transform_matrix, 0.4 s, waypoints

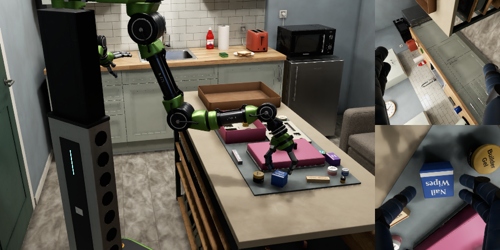R 262 -723 78, 0 0 -100, 1 100 0, 60, tips 0 -39 145, 12 38 147, -12 38 147. L 499 349 315, 89 -10 -45, -36 45 -82, 126, tips 0 75 145, 12 -74 147, -12 -74 147. Base. Camera -1055 -1222 827, 75 54 -38, 58 -82 -2
right matrix: -1.000 0.012 -0.002 0.262 0.012 1.000 0.001 -0.723 0.002 0.001 -1.000 0.078; gripper: 0.060; thumb: 0.000 -0.039 0.145; index: 0.012 0.038 0.147; middle: -0.012 0.038 0.147
left matrix: -0.283 -0.364 0.887 0.499 -0.887 0.451 -0.098 0.349 -0.364 -0.815 -0.451 0.315; gripper: 0.126; thumb: 0.000 0.075 0.145; index: 0.012 -0.074 0.147; middle: -0.012 -0.074 0.147
base: 0.000 0.000 0.000

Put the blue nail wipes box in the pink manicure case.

right matrix: -1.000 0.012 -0.002 0.262 0.012 1.000 0.001 -0.723 0.002 0.001 -1.000 0.059
